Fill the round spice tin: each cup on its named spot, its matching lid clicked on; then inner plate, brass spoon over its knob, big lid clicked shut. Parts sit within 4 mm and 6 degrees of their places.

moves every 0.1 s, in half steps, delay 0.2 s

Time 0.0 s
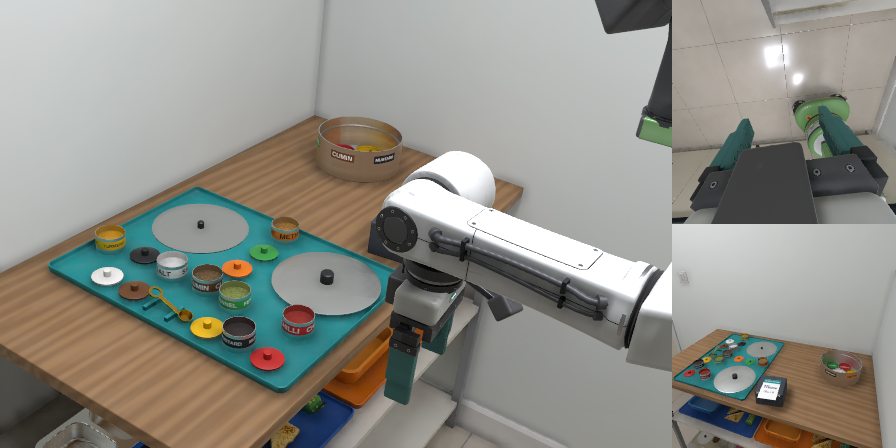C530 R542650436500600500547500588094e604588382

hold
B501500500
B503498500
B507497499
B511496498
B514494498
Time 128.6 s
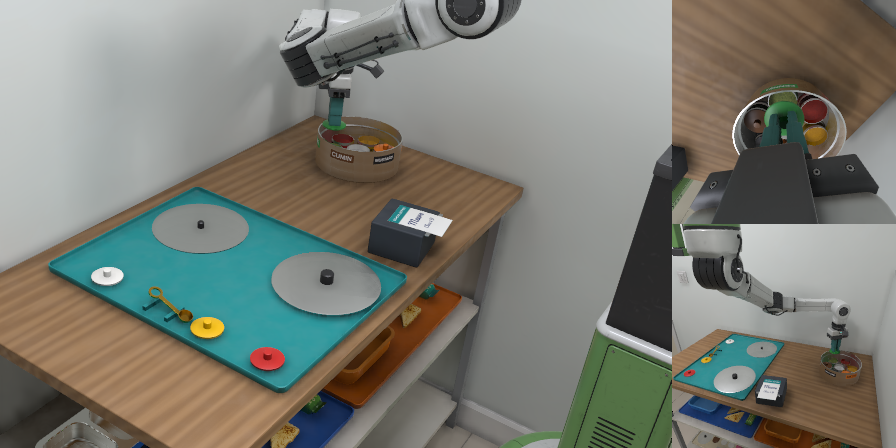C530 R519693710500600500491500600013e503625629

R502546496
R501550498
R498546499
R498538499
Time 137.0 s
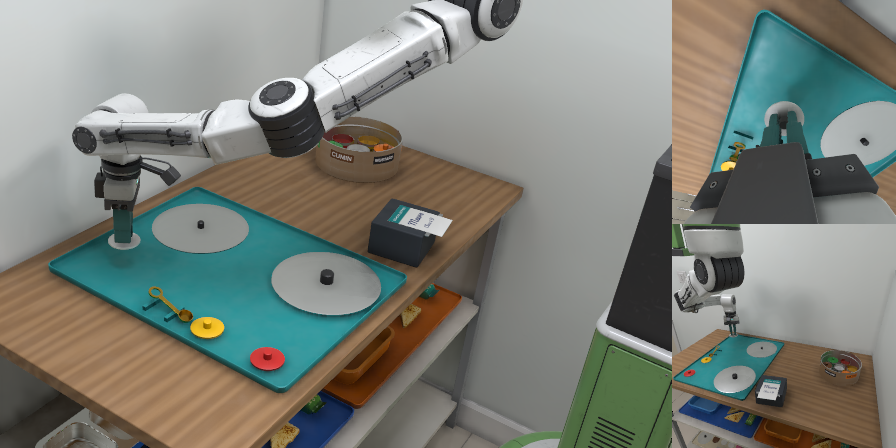C530 R428698577499600500492500600012e497618536

R570482589e501504503
R570488589e497510510
R570492589e496512518
R570496589e492514525
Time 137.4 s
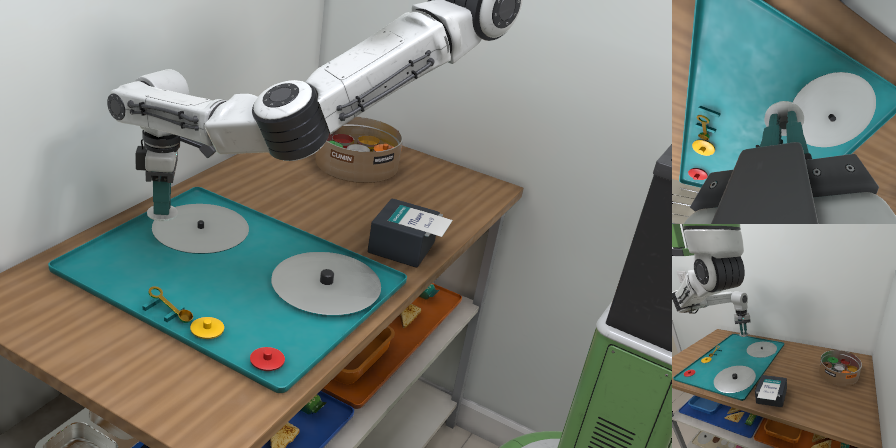C530 R443693595499600500492500600012e498618535

R570498589e492516531
R571498587e489518537
R571498587e487518540
R571500587e486518547
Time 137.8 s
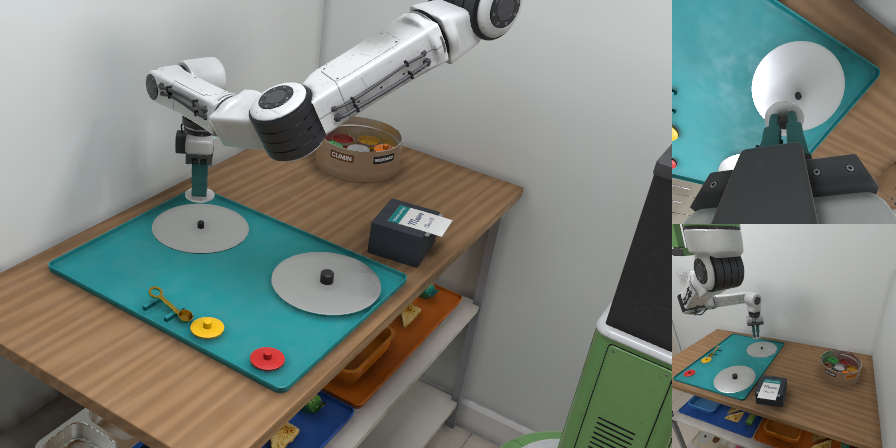C530 R458693613500600500492500600012e496621541

R568500588e486518553
R568500588e487520560
R568498588e487520565
R569498587e489518568
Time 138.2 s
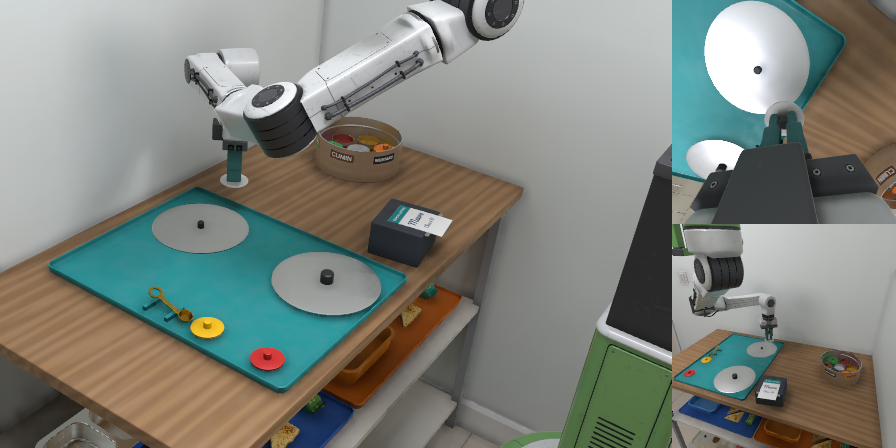C530 R472693632500600500492500600012e493625552

R571500587e491518573
R571500587e493516579
R571500587e496516582
R569498587e499514584
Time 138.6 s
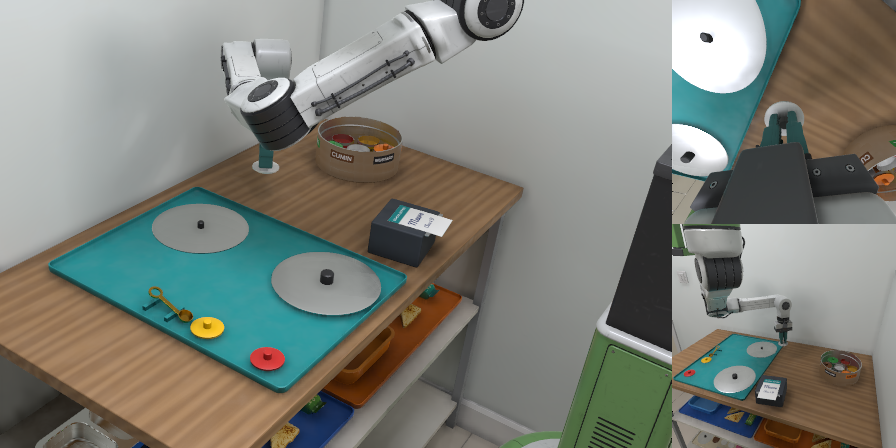C530 R487693650500600499492501600012e491629568

R569500587e504512588
R568500588e508510590
R570500589e513508593
R569498587e517504593
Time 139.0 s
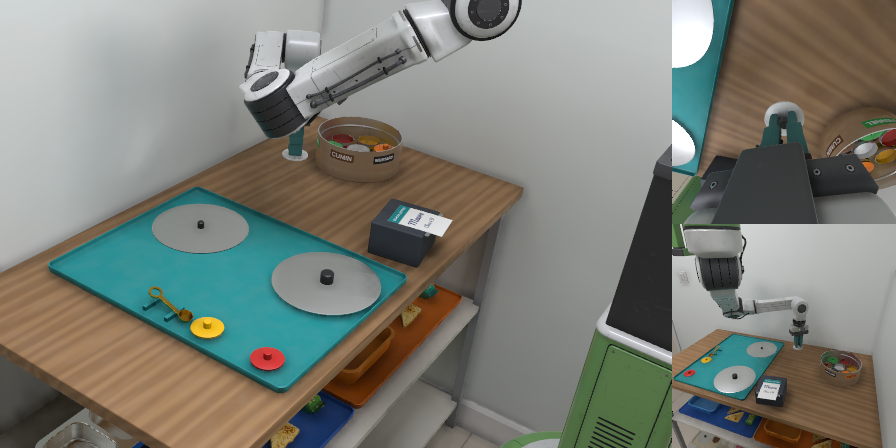C530 R502693669500600499492501600012e492632587

R569498587e522502593
R569500587e526500594
R571500587e530496594
R569498587e536492595
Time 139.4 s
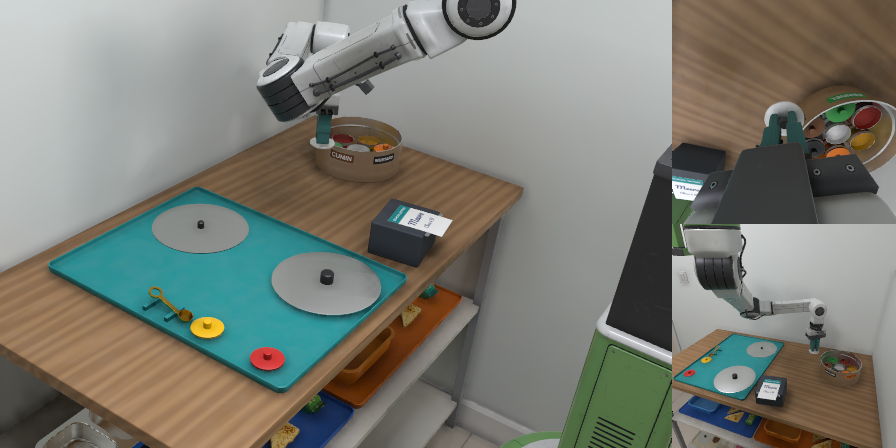C530 R516693687500600499492501600012e496632607

R569498587e542488593
R565500582e545488586
R551500565e537488567
R533498542
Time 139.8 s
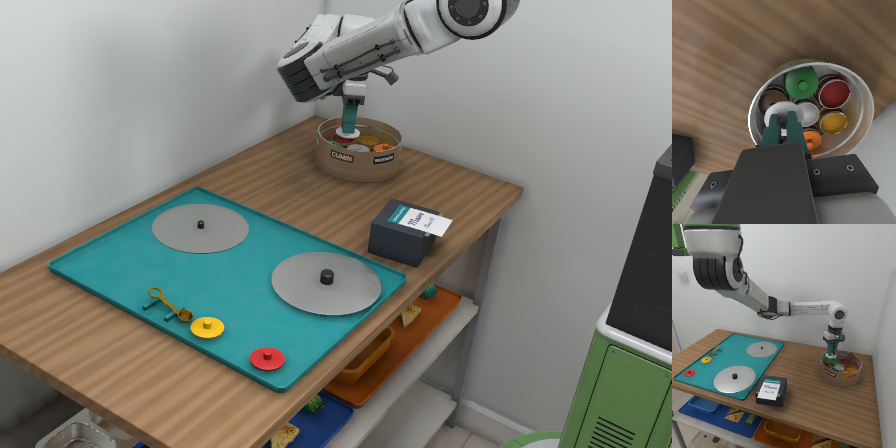C530 R531693705500600499492501600012e505630627

R516498521
hold
R500500500
hold
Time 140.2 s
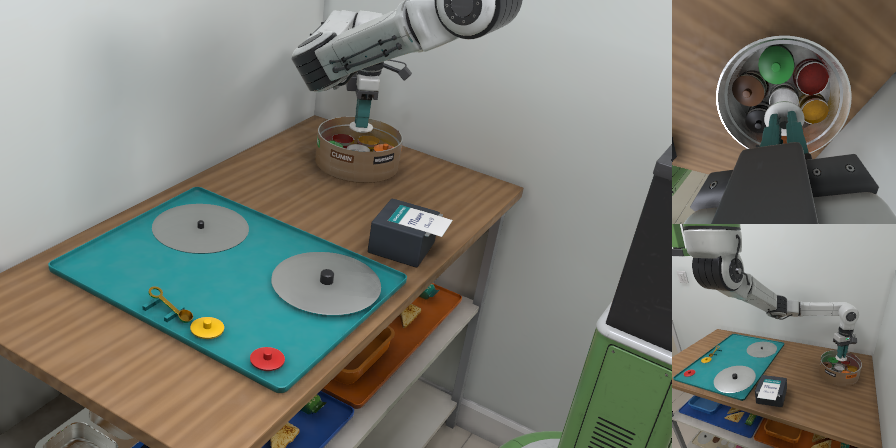C530 R536693711500600500492500600012e508628633

hold
hold
hold
R498500499
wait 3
R501514498
R501530498
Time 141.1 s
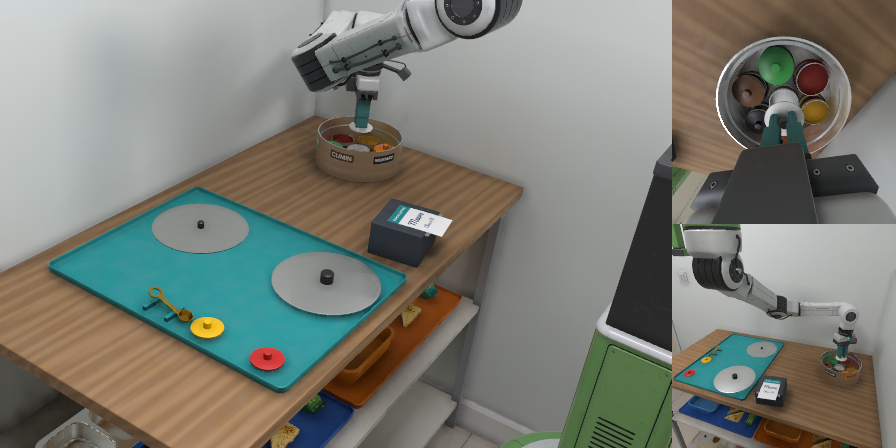C530 R535693711500600500492500600012e508629633

R501544498
R501548498
R500546500
R500536500
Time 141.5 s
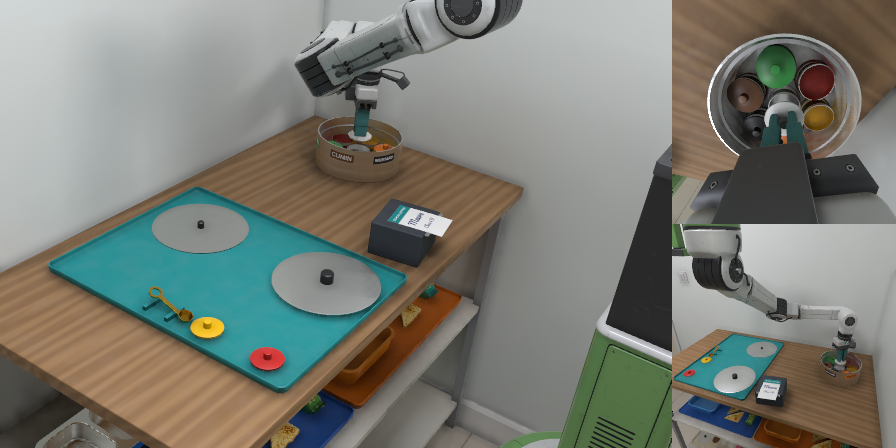C530 R535701711500600500492500600012e511632632

R500526500
R501520498
R500516500e502500501
R500518500e503500504
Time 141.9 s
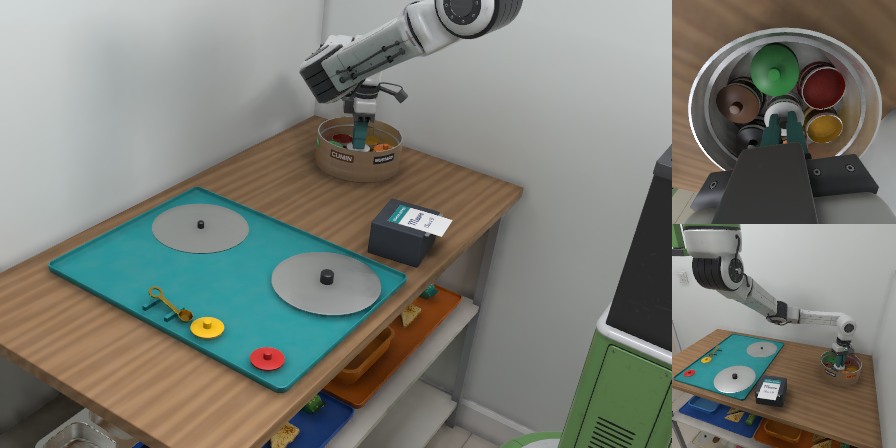C530 R535707711500600500492500600012e513634632

R500518500
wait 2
R501510498
R501502498500500500512
hold
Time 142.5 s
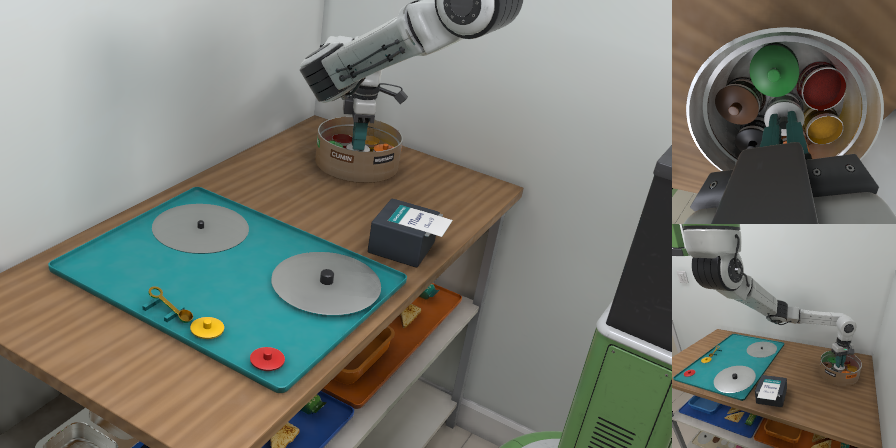C530 R535707711500600500492500600012e512633633

R502500501
hold
hold
hold
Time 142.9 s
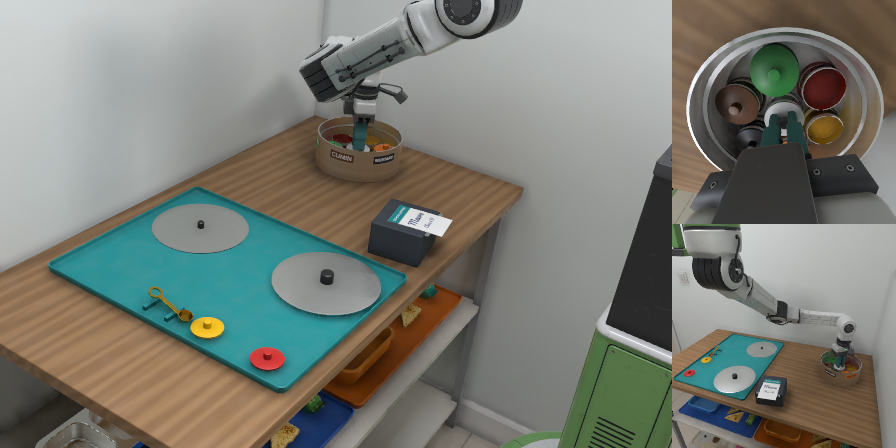C530 R535707711500600500492500600021e513633633

hold
hold
R499482497
R496462489
R486442464
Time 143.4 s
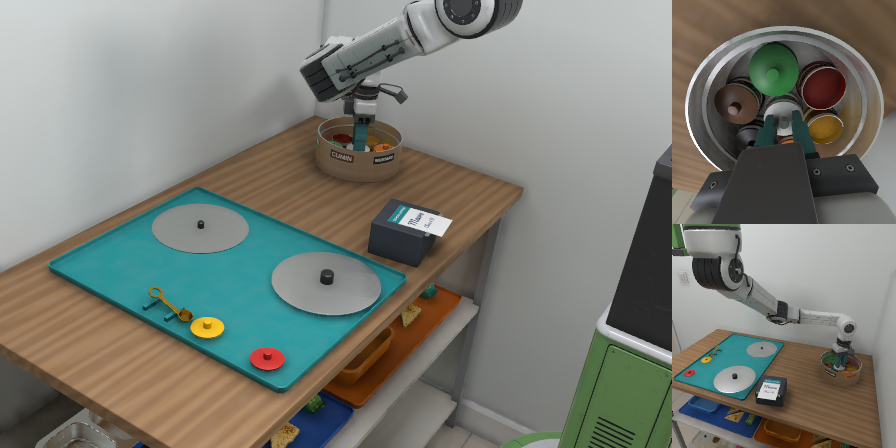C530 R535706711500600500492500600024e512633633

R477438438500500500508e449494440
R468456414e447502417
R462478399e454512402
R461494392e463518393
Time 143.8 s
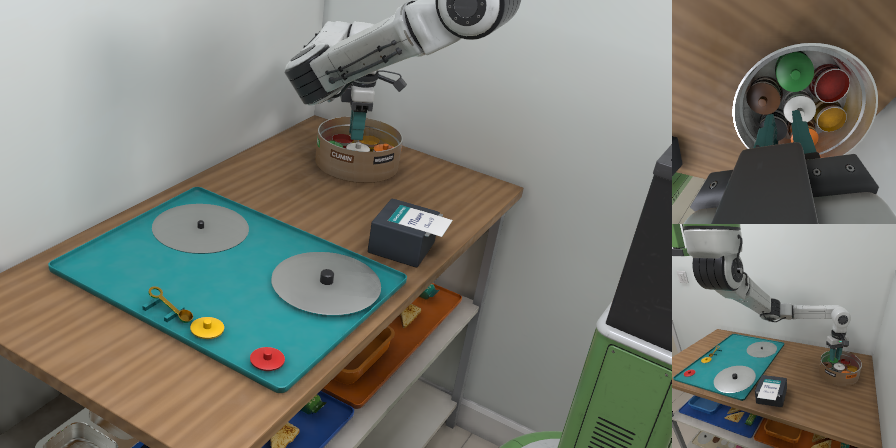C530 R531695699500600500492500600025e503632621

R461498392e471514390
R462500391e476510389
R459500391e481506387
R459502391e486500387
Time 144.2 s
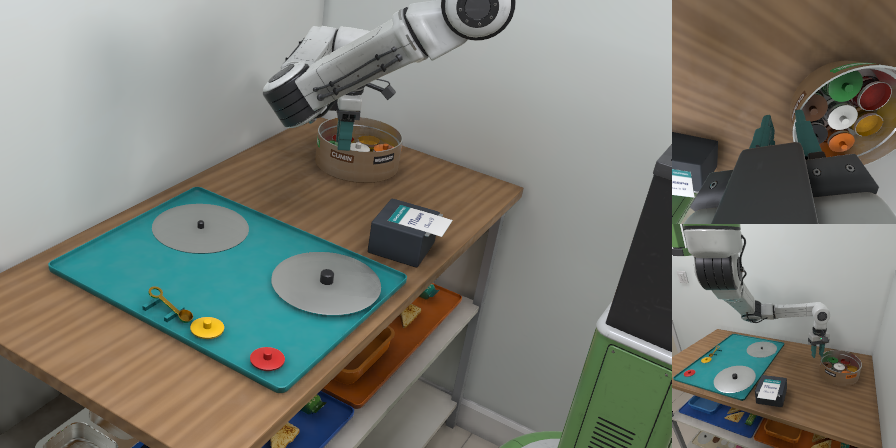C530 R523694677500600501492499600032e496636598

R461500392e490494387
R462500391e496488385
R462500391e500482385
R459500391e506476385
